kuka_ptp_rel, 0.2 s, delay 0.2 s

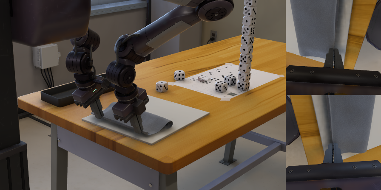R joints 75 24 -128 112 -49 -50 82, 346 -90 32, 38 0 -93, 93 -1 38, 2. L joints 72 25 -124 111 -51 -52 78, 346 82 32, 37 0 -93, -93 2 -37, 2. Torso joints 838. Base. Camera -675 -971 625, 72 61 -34, 65 -76 1

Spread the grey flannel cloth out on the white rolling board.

R: PTP_REL {A1 -0.13, A2 -0.07, A3 -0.01, A4 0.02, A5 -0.03, A6 -0.28, A7 0.08}
R: GRIP(41.8)
L: PTP_REL {A1 0.09, A2 0.13, A3 0.00, A4 0.05, A5 0.24, A6 0.14, A7 -0.21}
L: GRIP(41.8)
